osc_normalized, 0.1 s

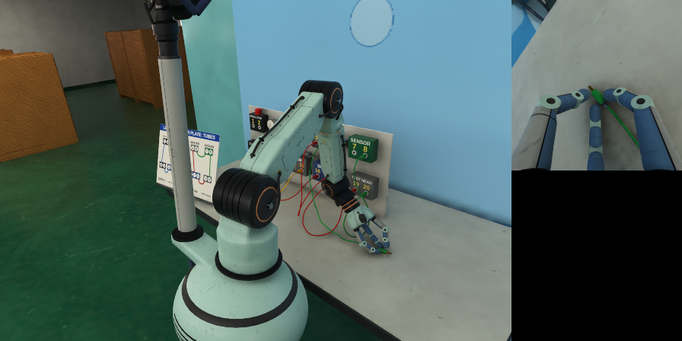R 458 -90 18, 4 -72 -69, -32 65 -69, 21, tips 0 -20 147, 18 10 146, -14 5 144. Base. Camera -413 -542 738, 57 71 -41, 75 -65 -7

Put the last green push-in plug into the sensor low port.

[0.000, 0.000, 0.000, 0.000, 0.000, 0.000, 0.91, 0.000, 0.028, 0.000, -0.066, -0.038, -0.040, 0.022, -0.016, -0.003, 0.000, 0.000, 0.000]
